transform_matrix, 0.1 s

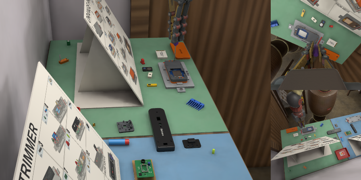R 344 -442 920, -1 0 -100, 28 -96 -1, 14. Base. Camera 839 571 1418, -29 -80 -53, -94 33 2
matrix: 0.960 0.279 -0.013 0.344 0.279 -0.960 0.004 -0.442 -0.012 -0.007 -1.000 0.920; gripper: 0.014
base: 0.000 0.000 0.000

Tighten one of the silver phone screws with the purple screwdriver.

matrix: 0.984 0.181 -0.002 0.344 0.181 -0.984 0.002 -0.442 -0.002 -0.002 -1.000 0.919; gripper: 0.005
